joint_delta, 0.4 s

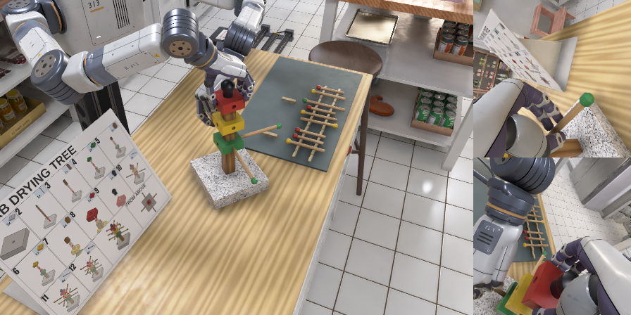R joints 90 17 -58 57 93 -85 -32, 662 -45 288, 1 1 -100, 30 95 1, 53, tips 15 11 124, 21 80 126, 4 78 125, -13 80 122, -28 75 109. L joints 82 25 -77 84 102 -62 -64, 591 -20 157, 35 -12 -93, 34 94 1, 8, tips 16 -35 124, 25 -58 125, 5 -58 124, -10 -43 56, -22 -42 51. Torso joints 694. Base. Camera 1229 -622 882, -48 52 -70, 73 68 1

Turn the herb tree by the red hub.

R497506498513492508521485t501536492i500479496m499490498r501495499l501500500 L513517510527505487522512t499506500i499494500m501493501r500502507l500502506 B500500500
